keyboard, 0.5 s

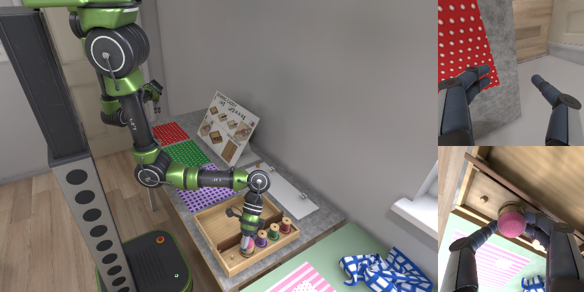R 102 761 538, 0 100 0, 37 0 93, 38, tips 0 -28 145, 12 28 146, -12 27 146. L -405 699 1507, -11 93 36, -27 -38 88, 69, tips 0 44 146, 12 -43 146, -12 -43 146. Base. Camera 837, 0 56 83, 100 0 0

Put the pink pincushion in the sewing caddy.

R> f12 x15
